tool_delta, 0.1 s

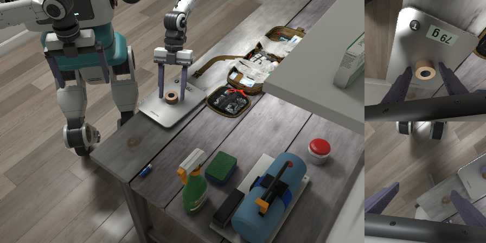R -334 683 796, 0 100 0, 99 0 12, 128. L -74 841 882, -9 89 -45, 98 0 -20, 66. Camera 878, -3 74 67, 100 4 0

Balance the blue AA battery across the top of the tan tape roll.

R500500500 L499500499
